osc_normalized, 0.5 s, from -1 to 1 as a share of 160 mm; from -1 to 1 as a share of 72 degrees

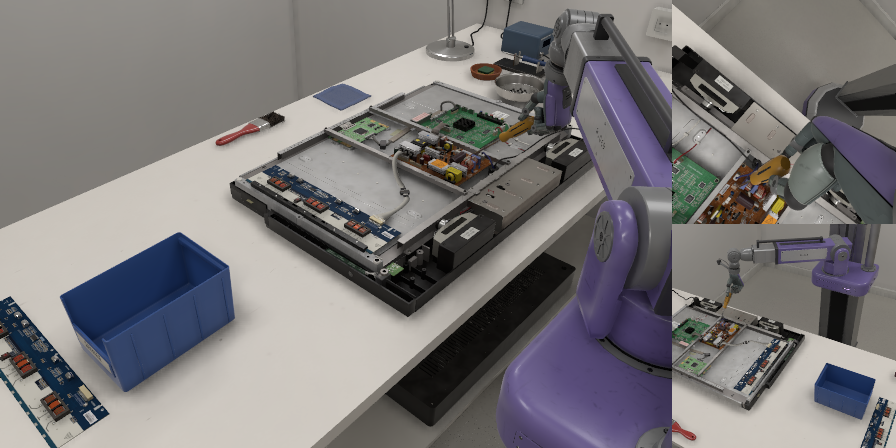R 482 -463 999, 72 -1 -70, -70 0 -72, 3, tips 15 29 122, 16 61 122, 7 33 70, -8 29 64, -18 31 57. Camera -45 626 1596, 57 -56 -59, -71 -70 -2

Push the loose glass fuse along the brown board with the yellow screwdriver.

[-0.058, -0.001, -0.054, 0.000, -0.053, 0.000, 1.00, 0.000, 0.000, 0.000, 0.000, 0.000, 0.000, 0.000, 0.000, 0.000, 0.000, 0.000, 0.000, 0.000, 0.000, 0.000]
